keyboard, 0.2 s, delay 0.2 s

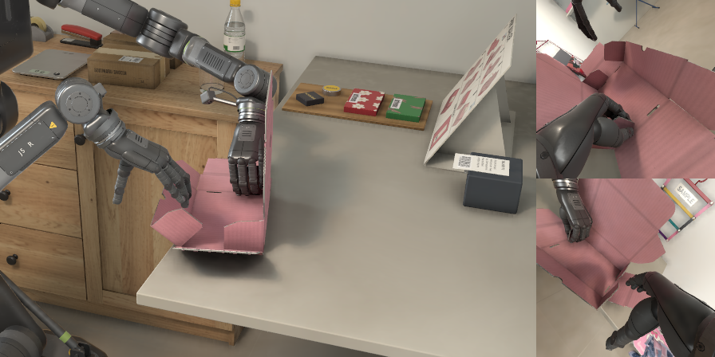R -182 716 1304, 5 100 1, 100 -5 6, 96, tips 15 -12 123, 21 106 124, 4 107 125, -13 107 122, -28 102 103. L -24 823 1548, 7 100 -3, 19 2 98, 0, tips 16 -41 124, 21 -55 125, 4 -51 125, -13 -51 121, -28 -50 109. Base. Camera 1680, 2 46 89, 100 -4 0

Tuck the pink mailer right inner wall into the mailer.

R> d40 r1 s16 e5
